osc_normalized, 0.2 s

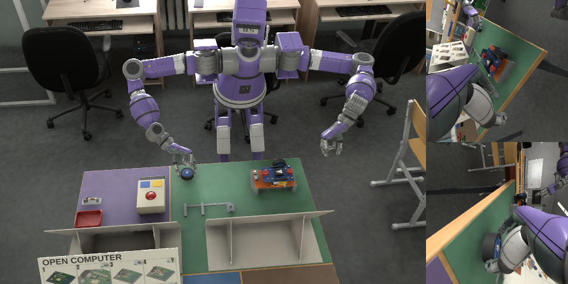R 428 -302 26, 73 13 -67, -17 98 0, 33, tips 15 13 124, 16 79 126, 6 45 63, -10 43 55. L 490 299 152, 48 12 -87, 5 99 16, 17, tips 15 -24 124, 15 -69 125, 7 -43 74, -10 -40 66. Base. Camera 1602 -276 1363, -71 5 -70, 8 100 -1

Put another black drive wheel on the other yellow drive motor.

[-0.038, -0.005, 0.098, 0.000, 0.000, 0.000, 0.62, -0.001, 0.007, 0.000, 0.000, 0.000, 0.000, 0.000, 0.000, 0.000, 0.000, 0.000, 0.000, 0.000, 0.000, 0.000, 0.000, 0.000, 0.000, 0.64, 0.000, 0.000, 0.000, 0.000, 0.000, 0.000, 0.000, 0.000, 0.000, 0.000, 0.000, 0.000, 0.000, 0.000, 0.000]
